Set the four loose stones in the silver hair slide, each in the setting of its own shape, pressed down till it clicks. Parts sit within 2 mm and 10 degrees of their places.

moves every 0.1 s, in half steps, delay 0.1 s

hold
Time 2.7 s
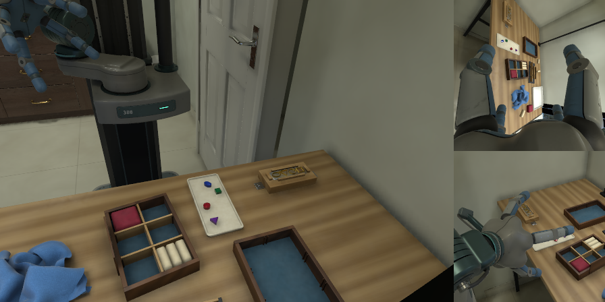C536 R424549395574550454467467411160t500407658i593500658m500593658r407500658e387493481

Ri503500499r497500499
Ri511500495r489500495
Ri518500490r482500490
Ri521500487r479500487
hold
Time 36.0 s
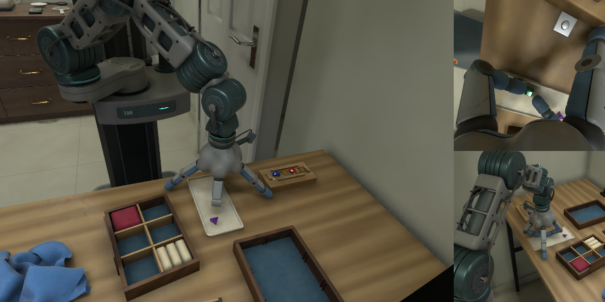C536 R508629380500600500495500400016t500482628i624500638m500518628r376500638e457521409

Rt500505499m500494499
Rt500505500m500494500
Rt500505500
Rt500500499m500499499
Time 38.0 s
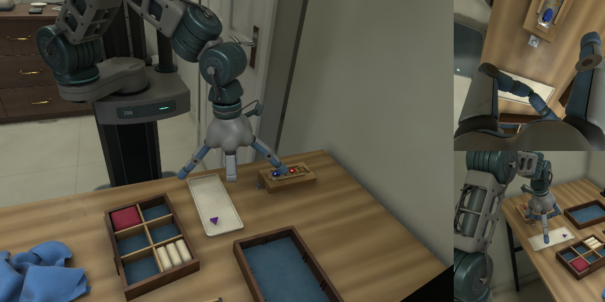C536 R521606377525596487500487401005t500487628i616500644m500512628r381500642e448511416

R590462501479482468500
R603470515487478482500e535516504
R607484534497476497500e559524496
R599500550502476510500e581528495
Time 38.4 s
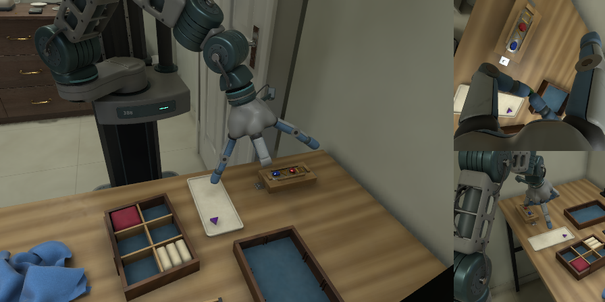C536 R539600379541589483511476403005t500487628i616500644m500512628r381500642e454514417

R587512558507480525500e601532497
R569520557511484539500e618540496
R554528553513488544500e625546497
R543534547513490544500e623550500
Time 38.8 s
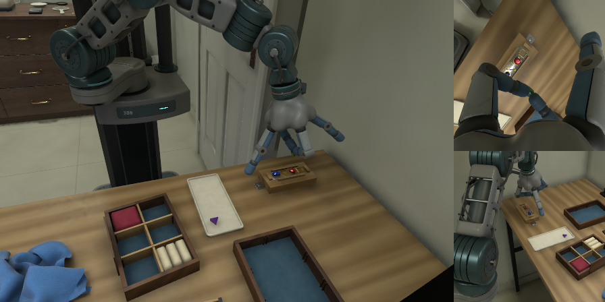C536 R557604392519598495529489405005t500487628i616500644m500512628r381500642e478522416

R531540541509492535500e601554506
R524546533505496522500e569544509
R512542521502498510500
R506532508
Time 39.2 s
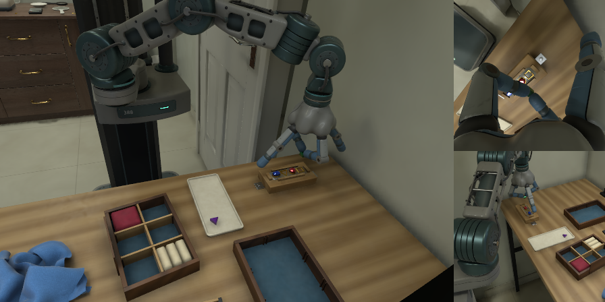C536 R562613399500600500534500406005t500487628i616500644m500512628r381500642e494531417

R501518502
hold
R500500500
hold
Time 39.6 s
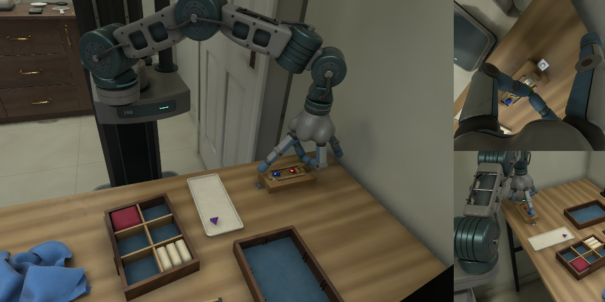C536 R562615399500600500534500406005t500487628i616500644m500512628r381500642e494532417

hold
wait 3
R500512500m500499499
R498522501500502500500
R500526500
